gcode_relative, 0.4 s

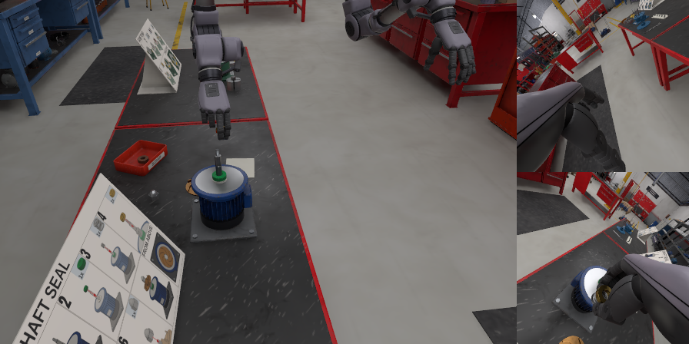R 451 -292 1031, -1 0 -100, 100 -9 -1, 19, tips 15 29 124, 22 64 125, 5 63 125, -12 42 56, -28 40 51. L 532 325 1150, 0 0 -100, -100 0 0, 96, tips 15 12 123, 26 -105 124, 5 -106 125, -16 -106 122, -40 -102 103. Base. Camera 1353 -480 1520, -79 25 -56, 31 95 -1

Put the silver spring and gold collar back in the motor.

T1 G91 G1 X61.2 Y-24.0 Z39.7 A0.3 B0.0 C-4.0 S4.5
